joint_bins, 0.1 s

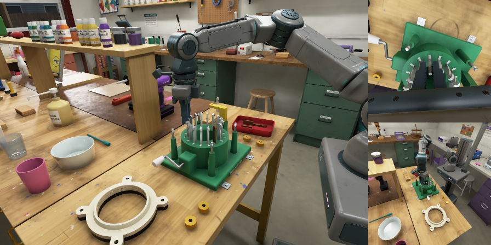R joints 39 62 85 94 -62 84 -137, 584 77 1013, 0 0 -100, 16 -99 0, 11. Torso joints 532. Camera 316 643 1312, 39 -80 -44, -91 -42 -4

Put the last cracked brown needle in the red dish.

129 125 130 127 132 130 131 25 128
